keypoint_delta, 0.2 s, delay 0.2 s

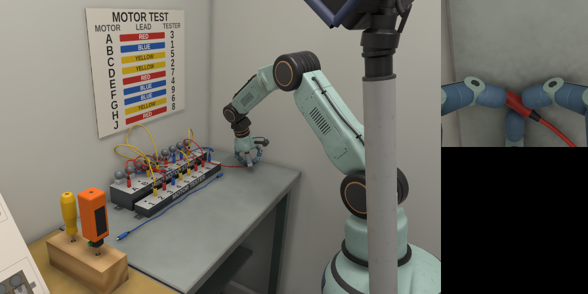R 143 583 1275, 30 94 16, -82 34 -46, 16, tips 0 -17 132, 14 8 132, -13 8 132. Base. Camera 587, 1 37 93, 100 -3 0

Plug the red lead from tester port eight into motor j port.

R500501500486505492513494507t500507495i488493492m512493492 B500500500
